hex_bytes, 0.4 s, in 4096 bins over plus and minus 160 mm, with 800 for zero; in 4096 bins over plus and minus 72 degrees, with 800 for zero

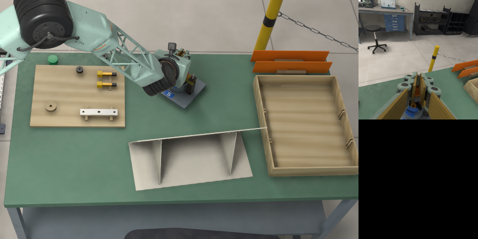R 173 1535 1288, 29 56 77, 94 0 -35, 7. Base. Camera 1740, 9 83 55, 99 -10 0

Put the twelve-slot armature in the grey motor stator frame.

7788068508007FC800FFF800800800
